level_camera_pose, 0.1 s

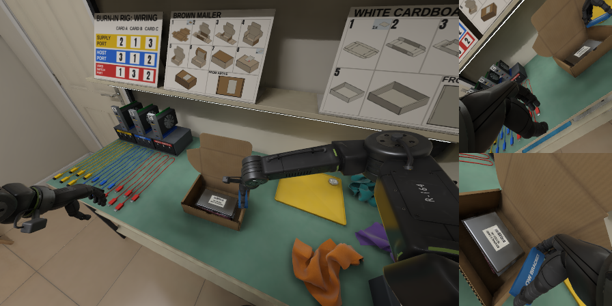R 50 506 339, -8 96 -26, 7 27 96, 81, tips 12 -11 103, 18 87 105, 3 87 106, -11 83 102, -23 82 88. L -387 409 230, 0 100 0, -29 0 -96, 31, tips 12 -18 104, 18 -61 105, 4 -61 106, -11 -61 102, -23 -62 91. Base. Head -8 40. Camera 630, 0 65 76, 100 0 0
R513626335492596474507527596081t500500500i500500500m500500500r500500500l500500500 L403602307500600500471500404031t500500500i500500500m500500500r500500500l500500500 B500500500 E500500

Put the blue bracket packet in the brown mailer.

R497626339494598479510522597071t500523504i499488503m500493501r501499500 Lt500501500i501500500r500501500
